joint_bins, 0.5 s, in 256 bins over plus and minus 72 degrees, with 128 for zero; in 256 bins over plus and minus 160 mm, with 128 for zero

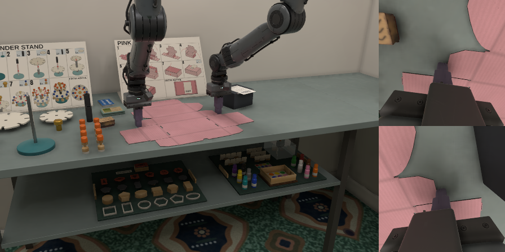R joints 8 -1 -11 55 -1 -63 13, 417 -184 12, 0 -1 -100, -3 -100 1, 0. L joints 10 -2 -12 51 0 -62 10, 427 170 12, 0 1 -100, -3 -100 -1, 0. Torso joints 704. Base. Camera -798 576 522, 82 -42 -38, -45 -89 1

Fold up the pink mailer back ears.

124 128 127 141 129 119 129 1 123 128 127 142 129 119 128 0 128 128 128 128
